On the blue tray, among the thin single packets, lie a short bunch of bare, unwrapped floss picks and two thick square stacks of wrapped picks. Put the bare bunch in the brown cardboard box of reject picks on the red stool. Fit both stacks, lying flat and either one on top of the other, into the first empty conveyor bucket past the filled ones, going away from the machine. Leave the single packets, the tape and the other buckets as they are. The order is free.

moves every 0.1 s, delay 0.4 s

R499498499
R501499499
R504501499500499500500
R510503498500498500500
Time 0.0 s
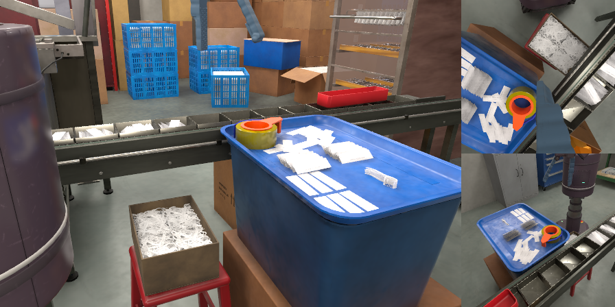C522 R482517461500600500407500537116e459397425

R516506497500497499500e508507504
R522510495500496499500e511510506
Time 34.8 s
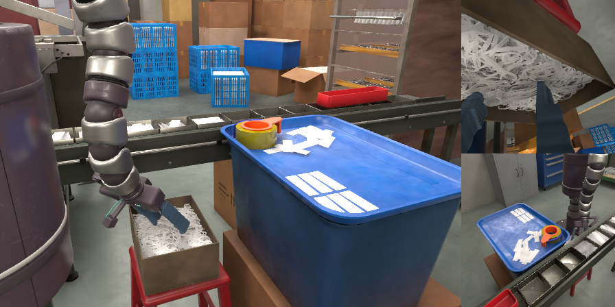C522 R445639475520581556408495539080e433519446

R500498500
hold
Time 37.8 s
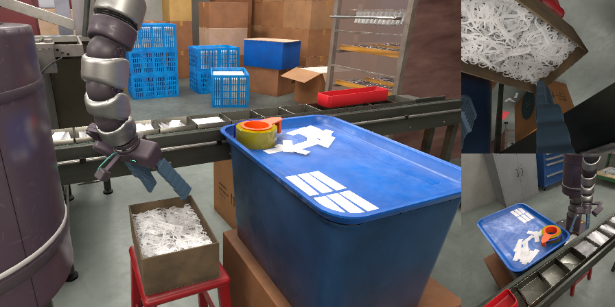C522 R445610472517585550408495540096e443488447

hold
hold
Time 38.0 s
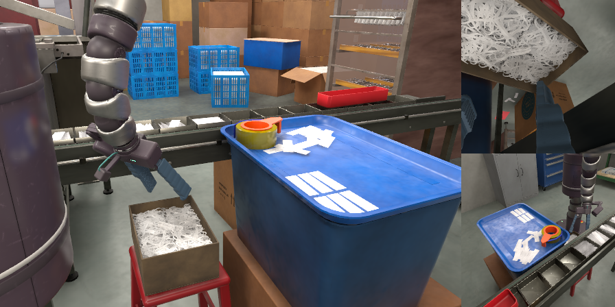C522 R445610472517585550408495540096e443488447

hold
hold
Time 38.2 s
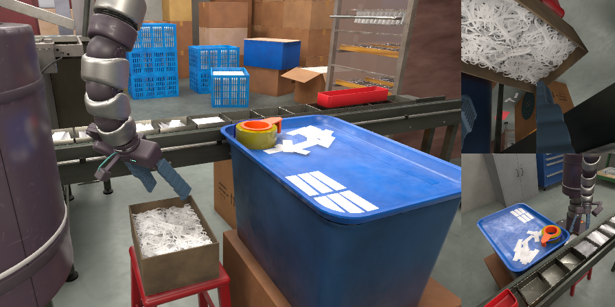C522 R445610472517585550408495540096e443488447

done
